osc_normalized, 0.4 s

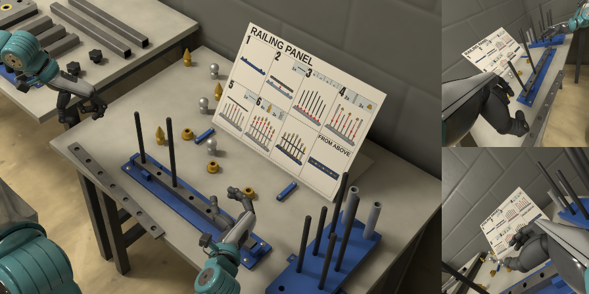R 528 -242 142, 38 92 -8, 92 -39 -3, 26, tips 15 26 124, 24 67 126, 6 67 125. L 456 148 171, -15 -21 -97, -82 58 0, 23, tips 17 -20 107, 16 -74 108, 6 -43 74. Base. Camera -44 -760 1117, 51 47 -73, 67 -74 0

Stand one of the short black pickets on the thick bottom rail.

[-0.075, -0.545, 0.012, -0.017, -0.014, -0.429, 0.47, 0.000, 0.000, 0.000, 0.000, 0.000, 0.000, 0.000, 0.000, 0.000, 0.000, 0.000, 0.000, 0.000, 0.000, 0.000, 0.51, 0.000, 0.000, 0.000, 0.000, 0.000, 0.000, 0.000, 0.000, 0.000, 0.000, 0.000, 0.000]
